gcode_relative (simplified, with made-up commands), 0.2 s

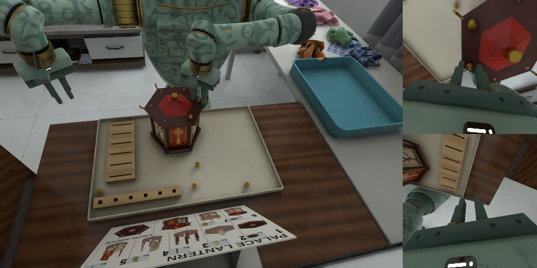R 450 -419 266, 0 1 -100, 49 -87 0, 20. L 440 -30 204, 1 1 -100, -65 -76 -1, 27. Base. Camera 954 -164 721, -57 17 -80, 20 98 7

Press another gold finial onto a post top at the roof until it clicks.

T2 G91 G1 X0.4 Y0.0 Z32.5
